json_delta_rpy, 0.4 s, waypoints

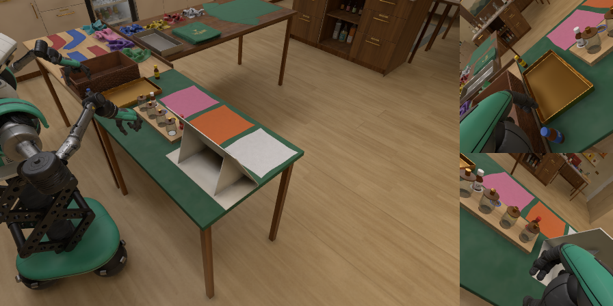R 410 -274 992, 1 0 -100, 100 0 1, 31, tips 15 24 124, 24 69 125, 6 70 126, -10 41 66, -21 39 59. L 405 272 992, 0 1 -100, -100 1 0, 88, tips 15 2 124, 23 -100 126, 6 -101 125, -10 -40 66, -21 -39 60. Base. Camera 67 -1270 1792, 49 53 -69, 75 -67 2

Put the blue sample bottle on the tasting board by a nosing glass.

{"right": {"grip": 0.33, "thumb": {"thumb_x": 0.2, "thumb_y": -0.8, "thumb_z": -0.3}, "middle": {"middle_x": 0.0, "middle_y": 0.6, "middle_z": -0.5}, "ring": {"ring_x": 0.0, "ring_y": 0.0, "ring_z": 0.2}, "little": {"little_x": 0.4, "little_y": -0.1, "little_z": -0.5}}, "left": {"position": {"x": 11.3, "y": 9.6, "z": -6.4}, "rotation": {"roll": 0.0, "pitch": 0.1, "yaw": -4.6}, "grip": 0.52, "thumb": {"thumb_x": 0.0, "thumb_y": -20.6, "thumb_z": -0.1}, "index": {"index_x": 0.0, "index_y": 19.5, "index_z": -0.1}, "middle": {"middle_x": 0.0, "middle_y": 19.9, "middle_z": 0.0}, "ring": {"ring_x": 0.0, "ring_y": -0.1, "ring_z": 0.0}, "little": {"little_x": 0.2, "little_y": 0.0, "little_z": -0.1}}, "base": {"forward": 0.0, "left": 0.1, "turn_left": 0.0}}
